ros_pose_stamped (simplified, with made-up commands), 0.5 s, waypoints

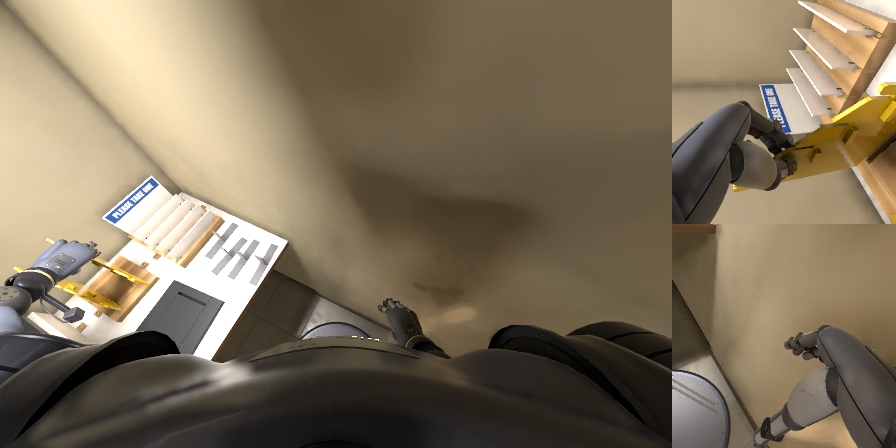R 175 -141 899, -6 11 -99, 100 8 -5, 96, tips 15 -12 123, 21 106 124, 4 106 125, -13 107 122, -28 104 102. L 364 706 986, 36 61 -71, -88 48 -4, 0, tips 15 -39 124, 24 -54 125, 6 -54 125, -10 -40 62, -21 -40 56. Base. Camera 118 1 1584, 50 -1 -87, -2 -100 0
right_pose: {position: {x: 0.1745, y: -0.1412, z: 0.8989}, orientation: {x: -0.679, y: -0.731, z: -0.022, w: 0.059}}
right_gripper: {position: 0.0960}
right_thumb: {thumb_x: 0.0149, thumb_y: -0.0120, thumb_z: 0.1231}
right_index: {index_x: 0.0211, index_y: 0.1057, index_z: 0.1242}
right_middle: {middle_x: 0.0039, middle_y: 0.1064, middle_z: 0.1253}
right_ring: {ring_x: -0.0126, ring_y: 0.1067, ring_z: 0.1216}
right_little: {little_x: -0.0282, little_y: 0.1044, little_z: 0.1022}
left_pose: {position: {x: 0.3637, y: 0.7056, z: 0.9856}, orientation: {x: -0.478, y: 0.791, z: 0.179, w: 0.336}}
left_gripper: {position: 0.0000}
left_thumb: {thumb_x: 0.0151, thumb_y: -0.0394, thumb_z: 0.1240}
left_index: {index_x: 0.0243, index_y: -0.0543, index_z: 0.1251}
left_middle: {middle_x: 0.0059, middle_y: -0.0540, middle_z: 0.1249}
left_ring: {ring_x: -0.0095, ring_y: -0.0403, ring_z: 0.0621}
left_little: {little_x: -0.0209, little_y: -0.0399, little_z: 0.0556}
base: {forward: 0.0000, left: 0.0000, turn_left: 0.000}

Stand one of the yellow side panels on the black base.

right_pose: {position: {x: 0.1734, y: -0.1428, z: 0.8989}, orientation: {x: -0.679, y: -0.731, z: -0.023, w: 0.059}}
right_index: {index_x: 0.0211, index_y: 0.1056, index_z: 0.1243}
left_pose: {position: {x: 0.3212, y: 0.5877, z: 0.9927}, orientation: {x: -0.480, y: 0.791, z: 0.175, w: 0.336}}
left_thumb: {thumb_x: 0.0170, thumb_y: -0.0589, thumb_z: 0.1164}
left_index: {index_x: 0.0221, index_y: -0.0460, index_z: 0.1216}
left_middle: {middle_x: 0.0059, middle_y: -0.0441, middle_z: 0.1199}
left_ring: {ring_x: -0.0104, ring_y: -0.0413, ring_z: 0.0572}
left_little: {little_x: -0.0208, little_y: -0.0402, little_z: 0.0527}
base: {forward: 0.0003, left: 0.0000, turn_left: -0.001}
